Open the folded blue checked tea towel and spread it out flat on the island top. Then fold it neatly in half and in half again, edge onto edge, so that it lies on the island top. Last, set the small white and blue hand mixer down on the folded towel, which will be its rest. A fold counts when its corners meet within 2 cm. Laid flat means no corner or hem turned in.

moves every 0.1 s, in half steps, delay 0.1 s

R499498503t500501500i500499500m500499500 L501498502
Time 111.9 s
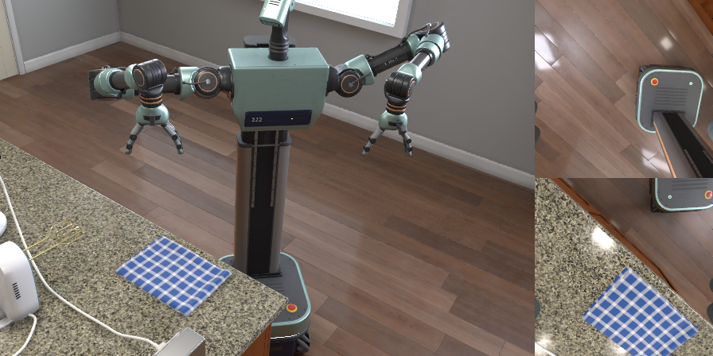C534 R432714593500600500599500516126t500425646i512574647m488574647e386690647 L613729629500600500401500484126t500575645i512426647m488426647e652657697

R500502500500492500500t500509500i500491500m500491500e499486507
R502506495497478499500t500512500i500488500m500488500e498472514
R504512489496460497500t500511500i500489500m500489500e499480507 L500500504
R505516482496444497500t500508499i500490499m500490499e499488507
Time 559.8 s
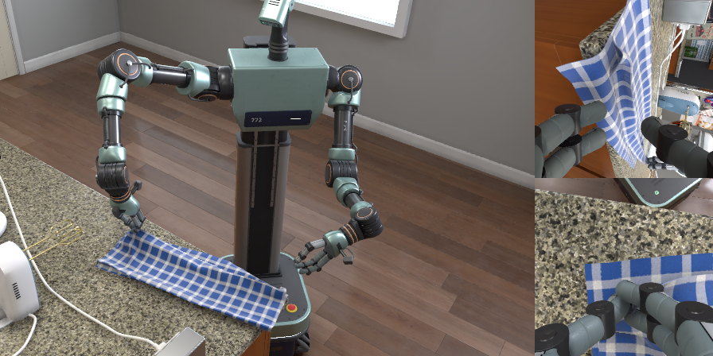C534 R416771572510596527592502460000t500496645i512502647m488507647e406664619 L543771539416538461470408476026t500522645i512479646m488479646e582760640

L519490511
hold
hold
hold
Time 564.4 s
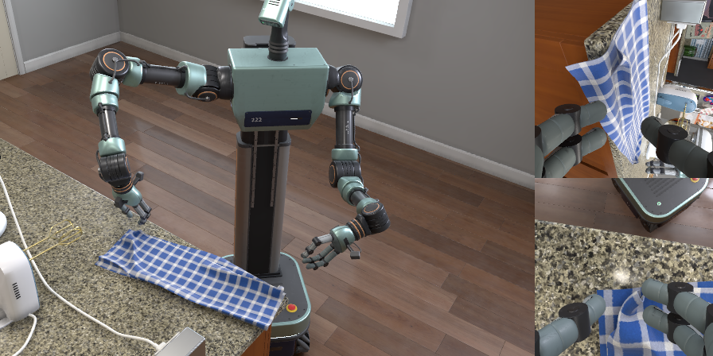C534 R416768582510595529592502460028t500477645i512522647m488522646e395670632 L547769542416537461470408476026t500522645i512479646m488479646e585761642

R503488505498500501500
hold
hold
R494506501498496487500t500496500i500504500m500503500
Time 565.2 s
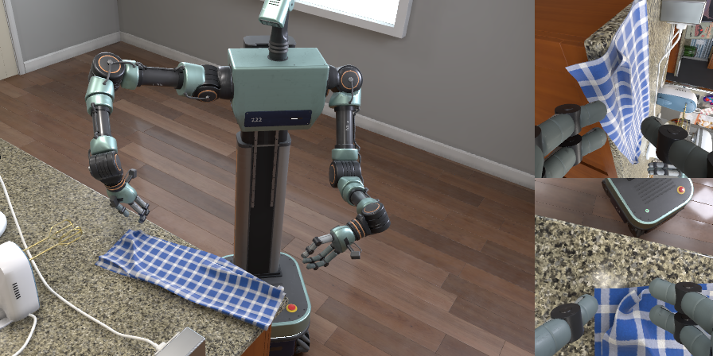C534 R414768582523593527593488466042t500470645i512529647m488529647e392675636 L547769541416537461470408476026t500522645i512479646m488479646e585761642

R498538492493492477500t500499500
R505538493491494486500
R511532495491498495500
R516520497493500499500
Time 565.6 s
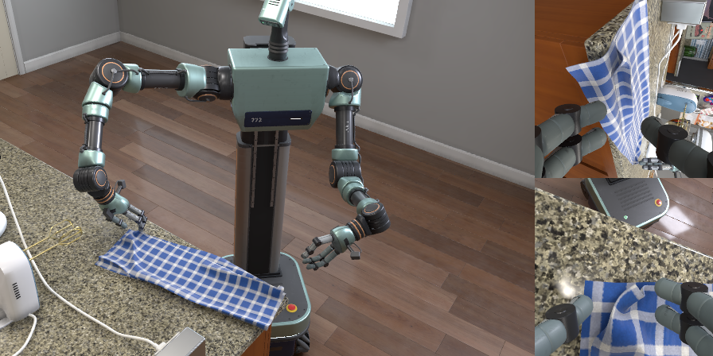C534 R413777580537589526591470472047t500467645i512532647m488532646e395676628 L547769541416537461470408476026t500522645i512479646m488479646e585761642

R520508495
R522500491
R522498491
R522498491
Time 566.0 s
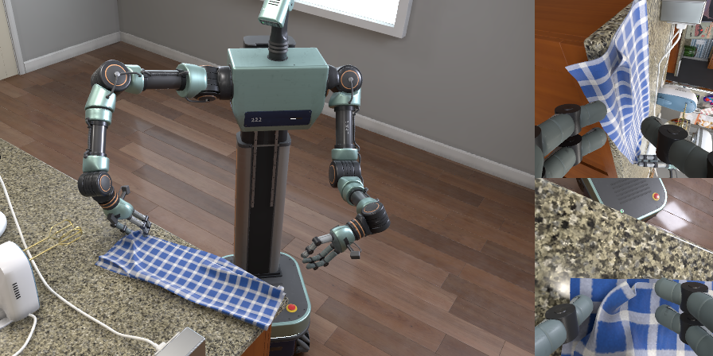C534 R417780578538590523591469473048t500467645i512532647m488532646e398674624 L547769542416537461470408476026t500522645i512479646m488479646e585761642

R522498491
R522498491
R520496495500500500500
R513490505
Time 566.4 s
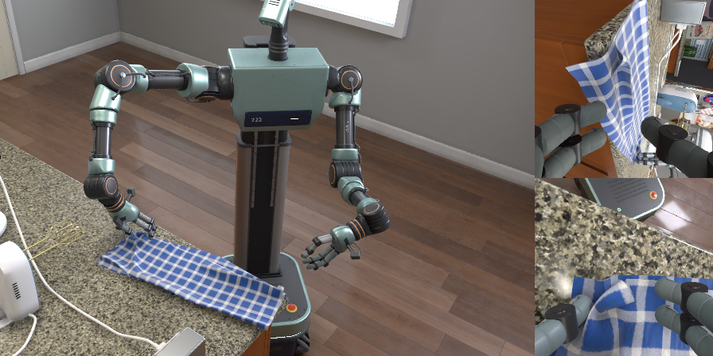C534 R422780575538590523591469473048t500467645i512532647m488532646e402672619 L547769541416537461470408476026t500522645i512479646m488479646e585761642

R503482516503500501500
R495486527505500502500
R492494533509500500500
R492502533512502501500
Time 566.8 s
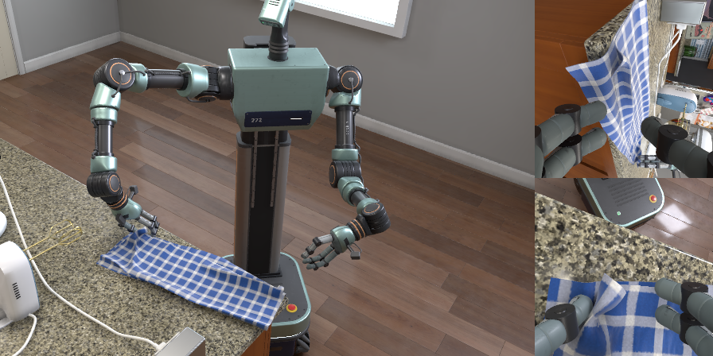C534 R423778577537590525591470472048t500467645i512532647m488532646e400672622 L547769541416537461470408476026t500522645i512479646m488479646e585761642

R491506531511502504500
R491506531508500503500
R488502530507500501500
R489490528504500505500
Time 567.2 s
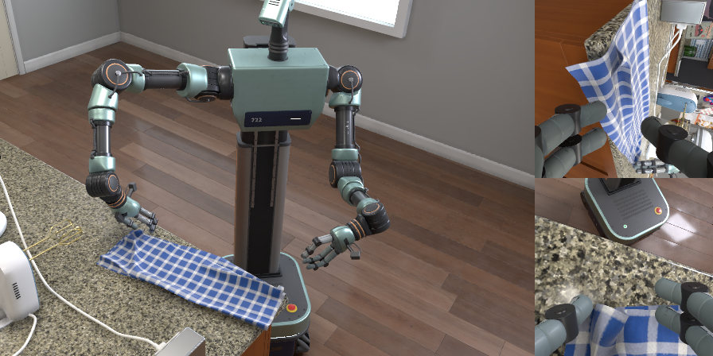C534 R420780584536588531591473470048t500467645i512532647m488532646e398674625 L547769541416537461470408476026t500522645i512479646m488479646e585761642

R489480523503500507500
R493472512503500510500
R497466504503500512500
R500464500503500512500
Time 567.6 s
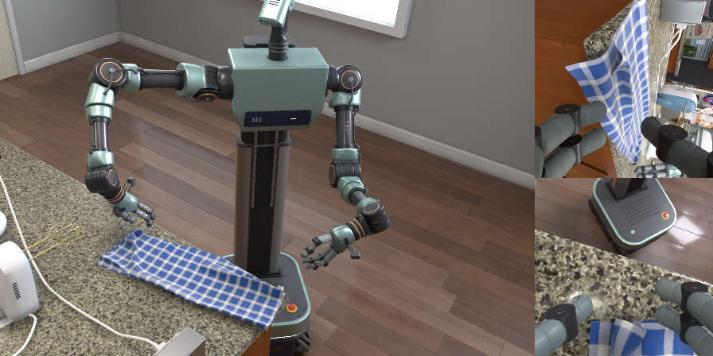C534 R418777588532588534592478469048t500467645i512532647m488532646e394676631 L547769542416537461470408476026t500522645i512479646m488479646e585761642

R500466500503502512500
R498478501
hold
hold
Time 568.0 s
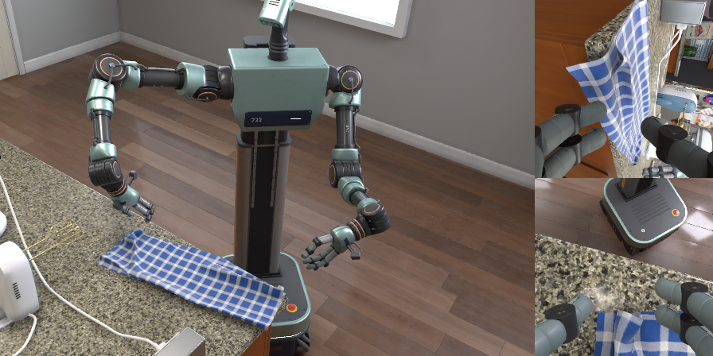C534 R417771587526590535593486467048t500467645i512532647m488532646e393674633 L547769541416537461470408476026t500522645i512479646m488479646e585761642

hold
R508498498498502501500t500504500i500496500m500496500
R512498492496504502500t500512500i500488500m500488500
R514500487495504503500i500488500
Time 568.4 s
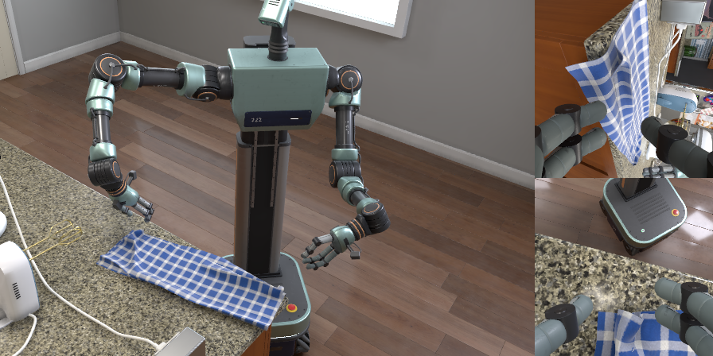C534 R417771586526590535593486467046t500468645i512531647m488532646e394674632 L547769541416537461470408476026t500522645i512479646m488479646e585761642

R514500484495506503500t500502500i500499500m500499500
R514500484493508503500t500504499i500496499m500497499
R514504487492508502500t500503500i500496500m500497500
R510508488494506501500t500503500i500497500m500497500
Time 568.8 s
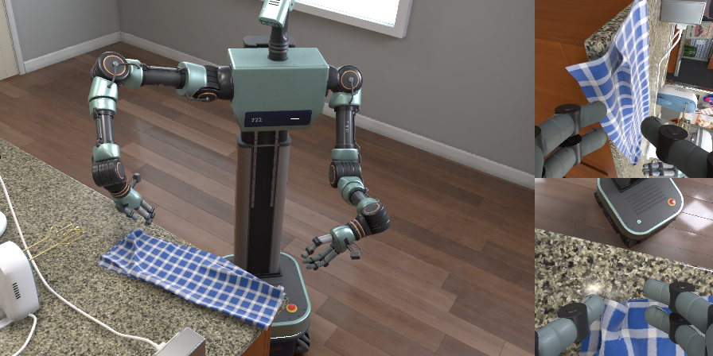C534 R420771582525592530592487463030t500476645i512523647m488524646e396671629 L547769541416537461470408476026t500522645i512479646m488479646e585761642

R509514491496504502500t500506498i500495498m500495499
R506518495496502502500t500502500i500498500m500498500
R504518500t500502500i500498500
R502516504t500505499i500495499m500496499
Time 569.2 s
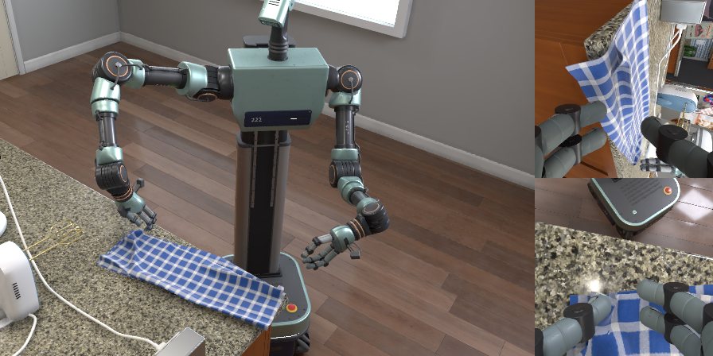C534 R422775580525593527591486461019t500482644i512518646m488519646e398670626 L547769541416537461470408476026t500522645i512479646m488479646e585761642

R500512504t500500501i500499500m500499500
R502506504t500498501i500501501
R501500502i500503501m500501501
hold
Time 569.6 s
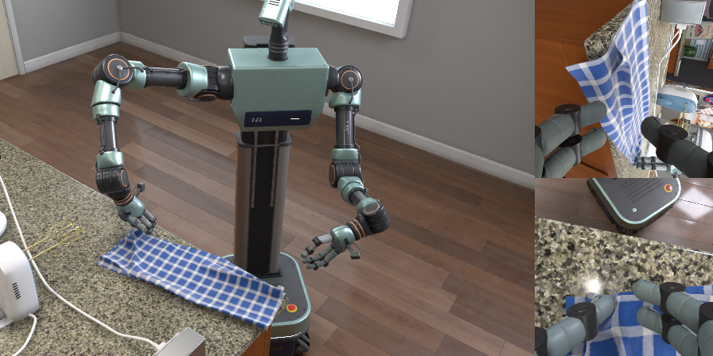C534 R422778580526593526591486461017t500483645i512516646m488517646e400670624 L547769541416537461470408476026t500522645i512479646m488479646e585761642

hold
R502498504
R502502504
R502506504
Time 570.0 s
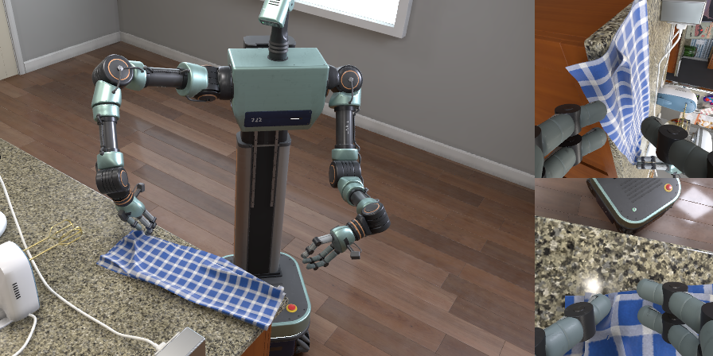C534 R422778580526593526591486461020t500481645i512518647m488518647e400670624 L547769541416537461470408476026t500522645i512479646m488479646e585761642

R502508504
R502508504500502500500
R502508504
R502508504
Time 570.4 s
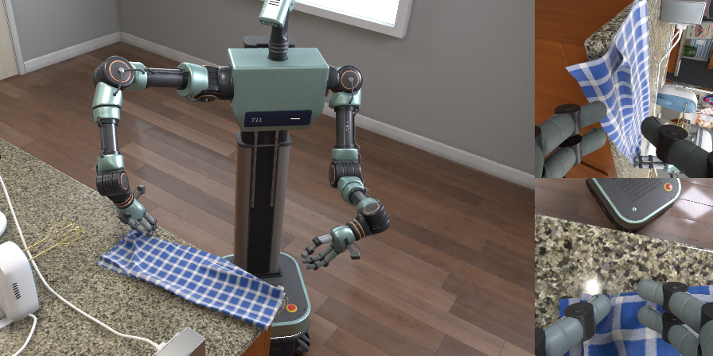C534 R422781580526593526591486460020t500481645i512518647m488518647e401671622 L547769541416537461470408476026t500522645i512479646m488479646e585761642

R501508502
R501508502
R502496504
hold
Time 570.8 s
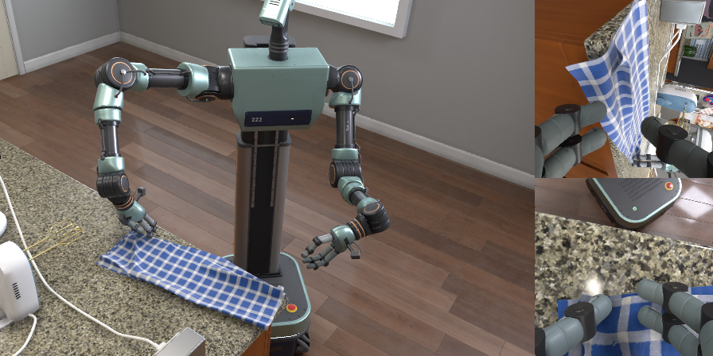C534 R422782580525593526591486460019t500482645i512518647m488518647e402671620 L547769542416537461470408476026t500522645i512479646m488479646e585761642

hold
hold
hold
hold
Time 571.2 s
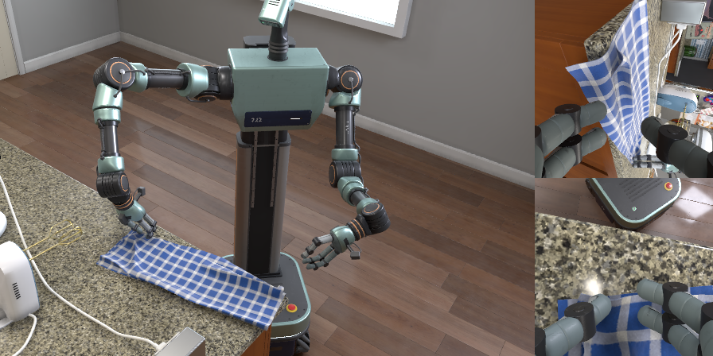C534 R422782580526593526591486460019t500482645i512518647m488518647e401671621 L547769541416537461470408476026t500522645i512479646m488479646e585761642

Rt500494501i500504500m500504500
R499500503t500484500i500513500m500513500
Rt500481500i500513500m500513500
R498500505t500481500
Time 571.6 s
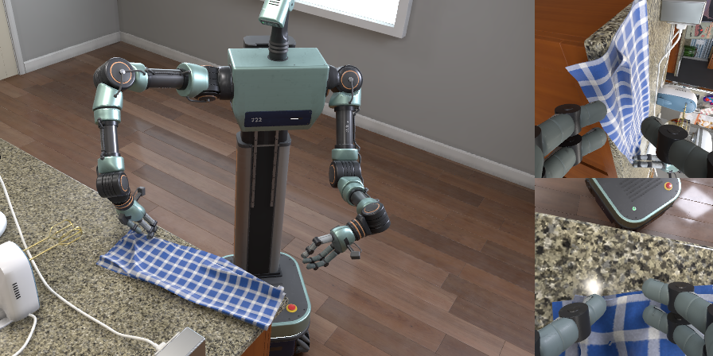C534 R422782580526593526591486460033t500475645i512525647m488525647e401671621 L547769541416537461470408476026t500522645i512479646m488479646e585761642

R495500507t500486500
R493500508t500490500
R494502505499500498500
R494500505t500496501
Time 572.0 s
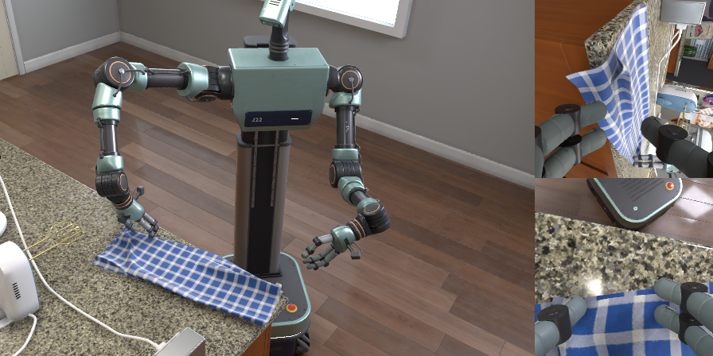C534 R421782580526593526591486460053t500462644i512532647m488532647e400671622 L547769541416537461470408476026t500522645i512479646m488479646e585761642

R495500507t500497501
R495500507t500499501
R495500507t500500501
R495500507t500500501
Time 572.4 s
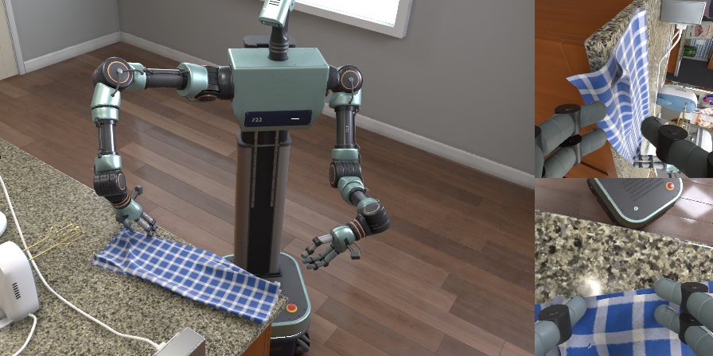C534 R419781581526593526591486460052t500463645i512532647m488532647e399672624 L547769541416537461470408476026t500522645i512479646m488479646e585761642

R496500506t500500501
R498500505
Rt500499501
hold
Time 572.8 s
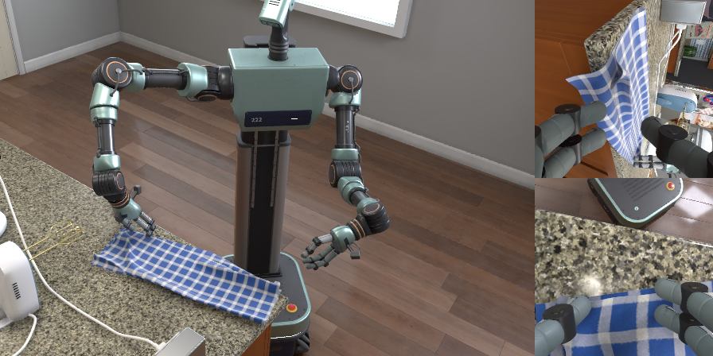C534 R419781581526593526591486460049t500466645i512532647m488532647e398673624 L547769541416537461470408476026t500522645i512479646m488479646e585761642

Rt500499501
Rt500499501
hold
Rt500499501
L498500501497500499500
L490506494492504497500
L479512488486508494500
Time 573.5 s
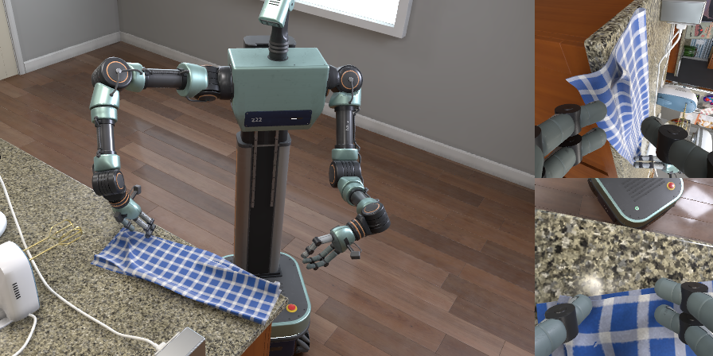C534 R419781581526593526591486460048t500466646i512532647m488532647e398673625 L547769541416537461470408477026t500522645i512479646m488479646e584761642

L472516483480510492500
L471518481478510491500
Rt500499500 L471520481477510489500
Rt500499500 L471518481479508488500
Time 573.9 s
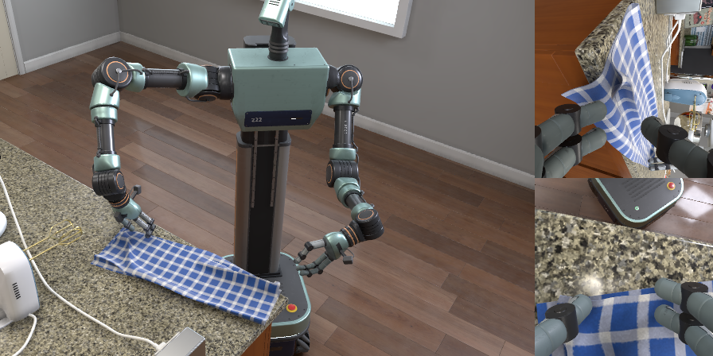C534 R418781581526593526591486460048t500466646i512532647m488532647e398673624 L541773538415537462463407491026t500522645i512479646m488479646e581759639

Rt500500499 L472516484480508492500
L479514488483506493500
L488508495491504495500
hold
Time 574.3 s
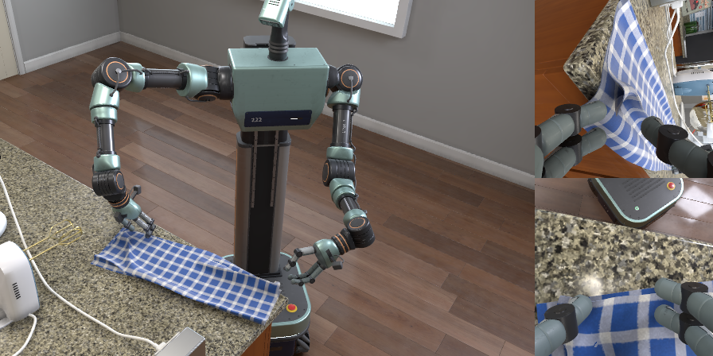C534 R418781581526593526591486460048t500467645i512532647m488532647e398673625 L535777534415537462457410508026t500522645i512479646m488479646e578756636

Rt500500501 L501498502
hold
L500498500t500496500i500504500m500504500
L492500497
L484502494t500496500i500504500m500504500
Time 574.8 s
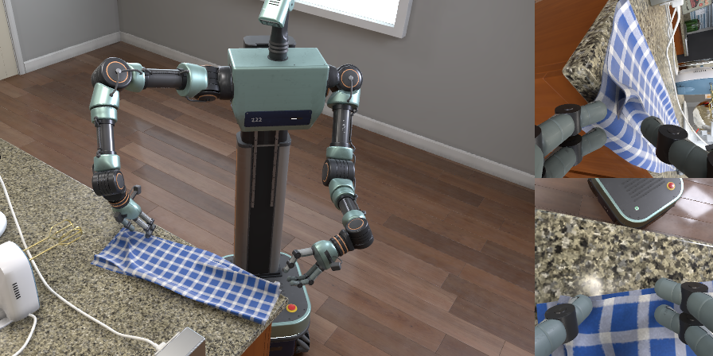C534 R418781581526593526591486460048t500467646i512532647m488532647e398673625 L534777533416538462456410508024t500521645i512479646m488480646e577756635

L480504492t500501500i500500501m500499500
L480504492t500497499i500503499m500502499
L482506491t500497500i500503500m500503500
L481506494t500496499i500503499m500503500
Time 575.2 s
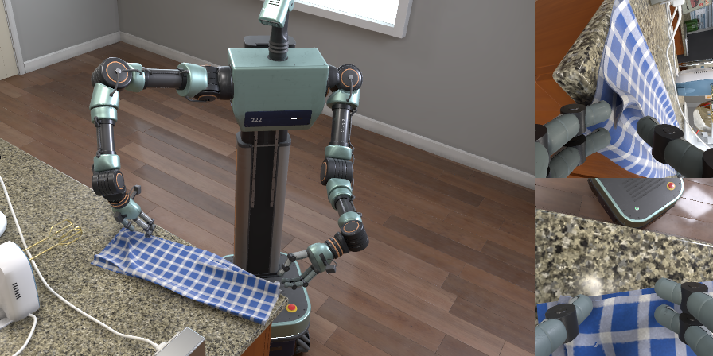C534 R418781581526593526591486460048t500467646i512532647m488532647e398673625 L530778531415537462457410508019t500518645i512482647m488482646e575754633

L481506494t500493498i500506498m500505499
L484506494t500499500i500501500m500501500
L492502497t500496499i500503499m500503499
Lt500501501i500499501m500500501
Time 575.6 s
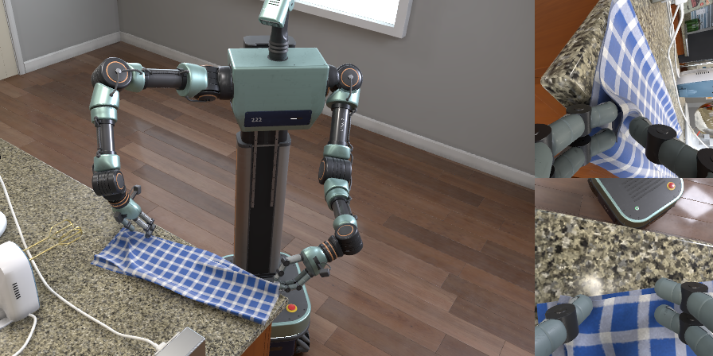C534 R418781581526593526591486460048t500467646i512532647m488532647e398673625 L526780529415537462457410508008t500512644i512487645m488487646e574752631

Lt500503502i500498501m500499501
Li500498501
hold
Lt500495500i500504500m500505500
hold
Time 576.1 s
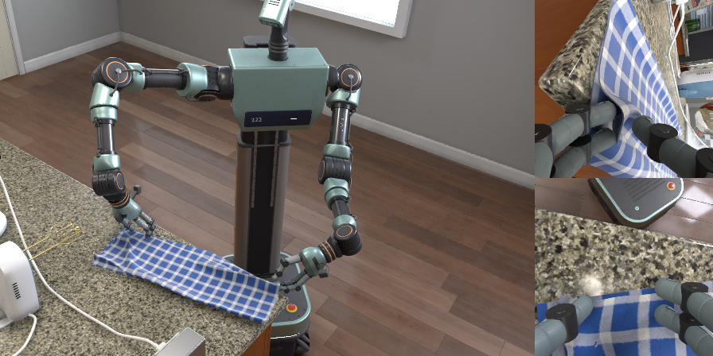C534 R418781581526593526591486460048t500467646i512532647m488532647e398673625 L526780529416538462456410508012t500515646i512486646m488486647e573752631

Lt500494500i500504500m500505500
Lt500495500i500504500m500505500
Rt500500499 Lt500495500i500504500m500505500
Lt500495500i500505500m500505500
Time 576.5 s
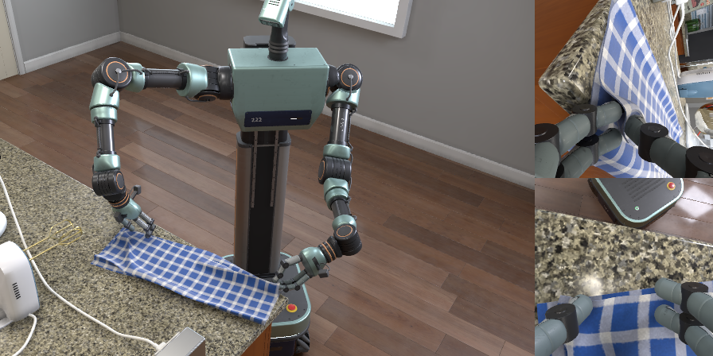C534 R418781581526593526591486460048t500467646i512532647m488532647e398673625 L526780529416538462456410508000t500508646i512491646m488492647e573752631

Lt500495500i500505500m500505500
Lt500495499i500505500m500506499
Rt500500501 Lt500497499i500506500m500506499
Lt500496498i500503499m500504498
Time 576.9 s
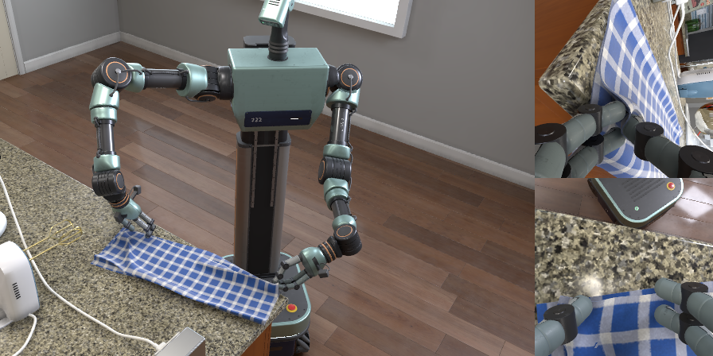C534 R418782581526593526591486460048t500467645i512532647m488532647e398673625 L526780529416538462456410508000t500506647i512493648m488494648e573752631

Lt500491496i500506497m500507497
Lt500486494i500508496m500510496
Lt500484493i500510495m500511495
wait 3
L509498509503506501500
L514500515505510502500
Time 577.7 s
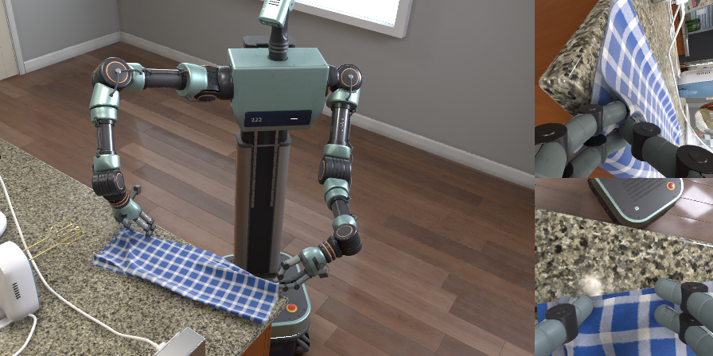C534 R418781581526593526591486460048t500467645i512532647m488532647e398673625 L526780529416538462456410508000t500504646i512494647m488497647e573752631

L518502518508512503500
L516502519508512503500i500511495
L516506519506512504500
L517508521506510504500
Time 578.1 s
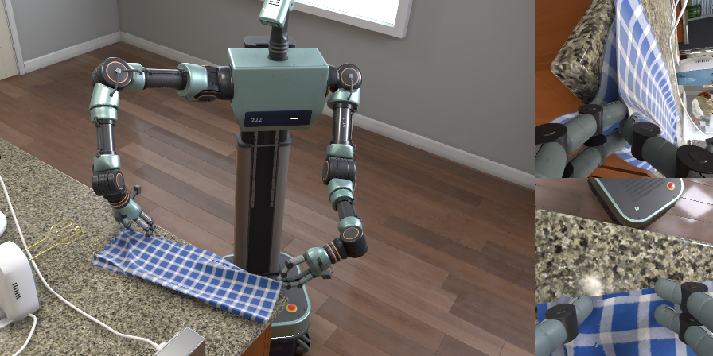C534 R419781581526593526591486460048t500467645i512532647m488532647e398673625 L529781532412538471458409507000t500504646i512494647m488497647e577750629

L516508519505510502500
L513508518505508502500
hold
L503500507502502499500
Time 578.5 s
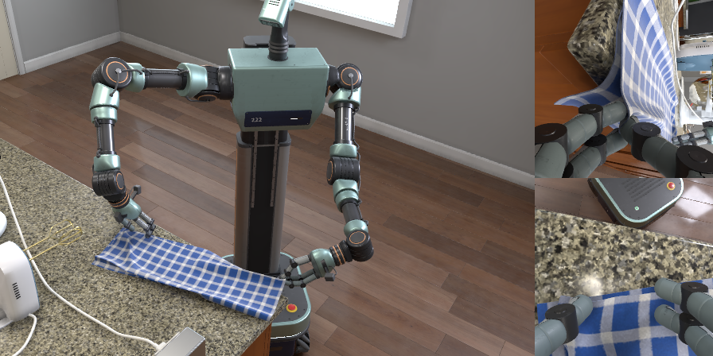C534 R418781581526593526591486460047t500467645i512532647m488532647e398673625 L532783536410537479461408506000t500504646i512494647m488497647e580749627

L502498504500502500500
hold
hold
L501496502
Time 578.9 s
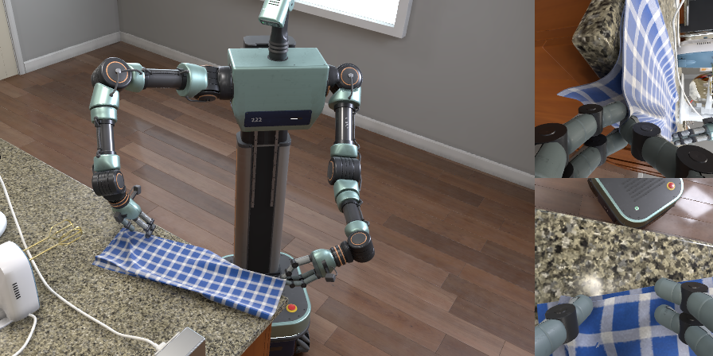C534 R418781581526593526591486460047t500467645i512532647m488532647e398673625 L532784537409537480461408506000t500504646i512494647m488497647e580749627

hold
Rt500499501
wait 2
Lt500490494i500508496m500507496
Lt500502498i500499498m500497499
Lt500515499i500488499m500485500
Rt500499500 Lt500519500i500485500m500481500
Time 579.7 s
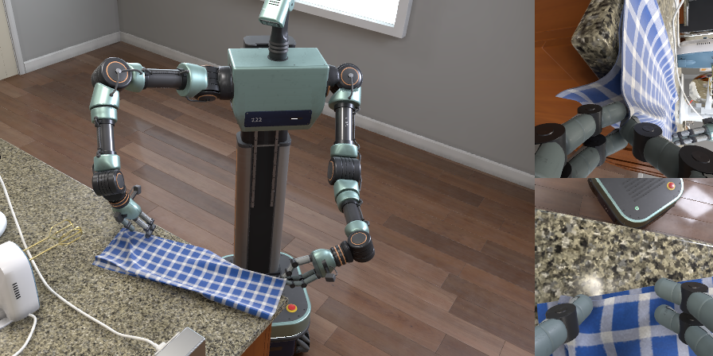C534 R418781581526593526591486460048t500467646i512532647m488532647e398673625 L532783537409537480461408506000t500505645i512493646m488495646e580749627

Lt500518500i500486500m500483500
Lt500509500m500491500
Lt500502500i500497500m500497500
hold
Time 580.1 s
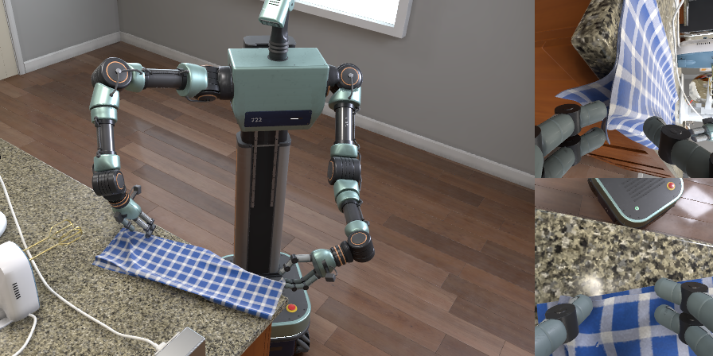C534 R419781581526593526591486460048t500467646i512532647m488532647e398673625 L532783537409537480461408506029t500524645i512478646m488478646e580749627

hold
hold
L511498504
L528500507
R502498504t500499500 L544498508500496500500
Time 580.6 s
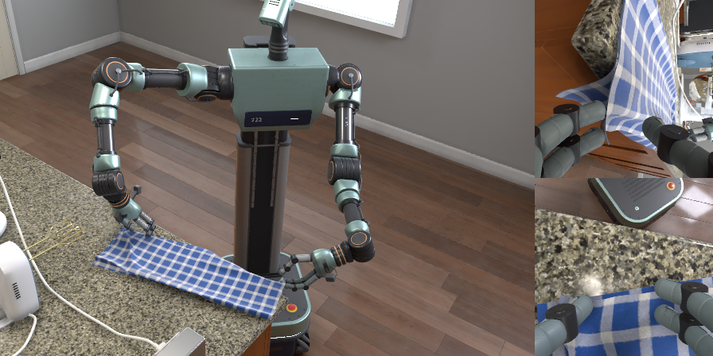C534 R418781581526593526591486460048t500467646i512532647m488532647e398673625 L533783537409537480461408506028t500523645i512478646m488478646e581749627

R502492504 L555490509499492503500
R502484504 L558484510499490503500
R503478505 L560478509499488503500
R503472505t500501500 L559474507500484504500
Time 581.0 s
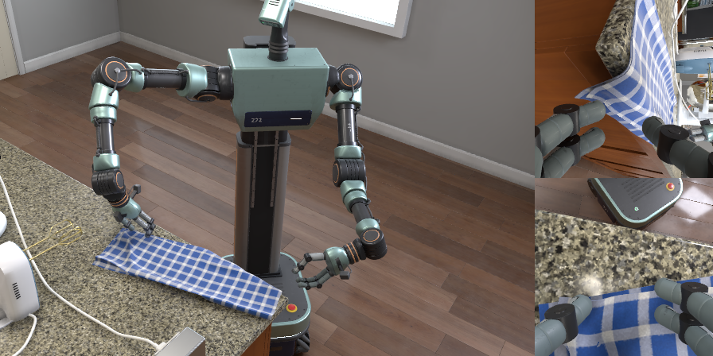C534 R419780581526593526591486460048t500466646i512532647m488532647e397673626 L543782538410536475461408504028t500523645i512478646m488478646e586753631

R500468504 L558470505500482504500
R499466503 L555466502499482503500
R502464504 L554464501498482501500
R502466504 L548464499500482500500
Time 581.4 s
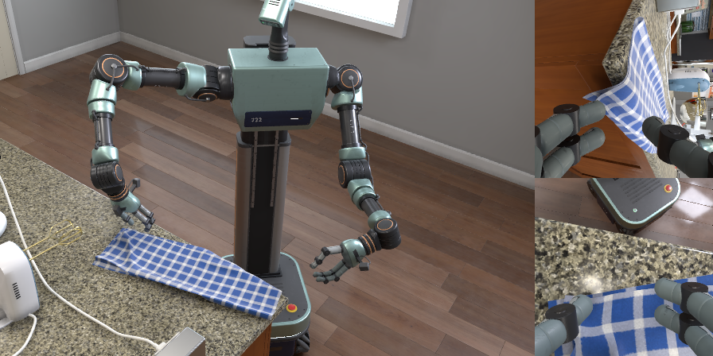C534 R418774581526593526590485460047t500467646i512532647m488532647e395673631 L556776538413535464463407500028t500523645i512478646m488478646e592757638

R502470504 L544464499500484500500
R502478504 L533472499500488500500
hold
R500496504
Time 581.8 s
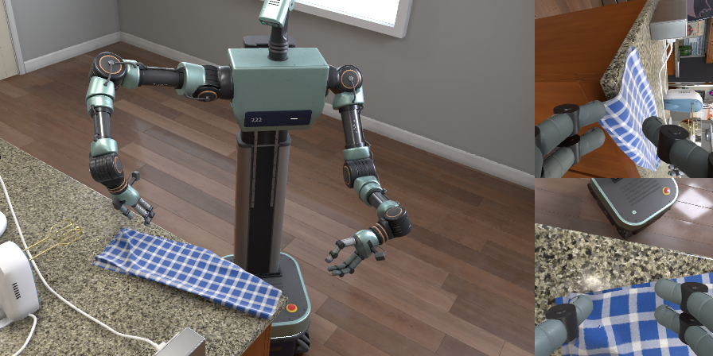C534 R419768581526593526591485460047t500467646i512532647m488532647e393674634 L565769537418535454463407496028t500523645i512478646m488478646e597759641

L501500502
hold
hold
hold
